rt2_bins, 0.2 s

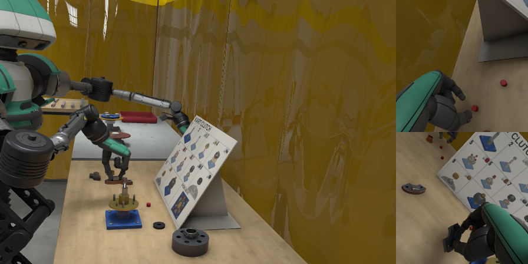R 373 -18 946, 0 0 -100, 90 44 0, 5, tips 15 33 124, 15 61 125, 7 44 66, -10 41 58, -22 41 53. L 624 362 914, 0 0 -100, -77 63 0, 11, tips 15 -29 124, 15 -65 125, 6 -44 74, -10 -40 66, -21 -39 60. Base. Camera 532 -1151 1337, 8 98 -20, 99 -6 9

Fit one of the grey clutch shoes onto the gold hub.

0 140 100 148 127 129 141 255 128 128 128 128 128 128 128 128 127 128 129 127 128 129 127 128 128 128 128 128 128 226 128 128 128 128 128 128 128 128 128 128 128 128 128 128 128 128 128 128
